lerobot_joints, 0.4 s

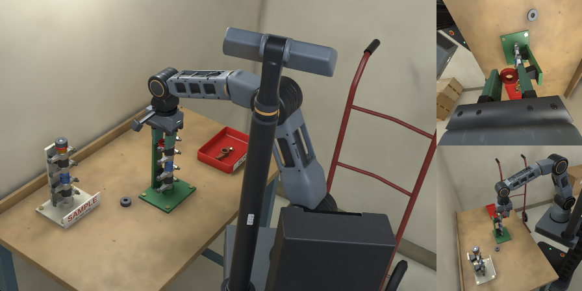R joints -57 20 90 0 70 90, 318 392 255, 0 0 -100, 55 84 0, 33. Torso joints 538. Base. Camera -984 293 1202, 81 -4 -59, 2 -100 8
{"j1.pos": -56.7, "j2.pos": 20.1, "j3.pos": 89.9, "j4.pos": 0.0, "j5.pos": 70.2, "j6.pos": 89.8, "grip.pos": 35, "t1.pos": 538.4, "forward.pos": 0.0, "left.pos": 0.0, "turn_left.pos": 0.0}

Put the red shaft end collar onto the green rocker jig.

{"j1.pos": -50.7, "j2.pos": 23.9, "j3.pos": 80.0, "j4.pos": -0.2, "j5.pos": 76.4, "j6.pos": 83.8, "grip.pos": 0, "t1.pos": 538.4, "forward.pos": 0.1, "left.pos": 0.0, "turn_left.pos": 0.0}
